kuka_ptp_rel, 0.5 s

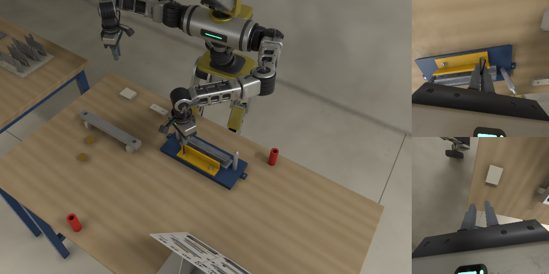R joints 106 88 -81 125 -75 110 -70, 299 -361 172, 0 0 -100, 94 34 0, 20. L joints 100 16 -97 65 100 -90 -162, 545 85 111, 0 0 -100, -49 -87 0, 4. Torso joints 362. Base. Camera 1251 502 1119, -58 -27 -77, -43 90 1

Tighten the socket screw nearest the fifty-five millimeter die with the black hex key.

R: PTP_REL {A1 0.13, A2 -0.14, A3 0.11, A4 -0.13, A5 0.15, A6 0.21, A7 0.08}
L: PTP_REL {A1 2.06, A2 -0.37, A3 -1.81, A4 -0.60, A5 2.42, A6 0.09, A7 13.08}
L: GRIP(0.3)
SET_torso({t1 -1.3})
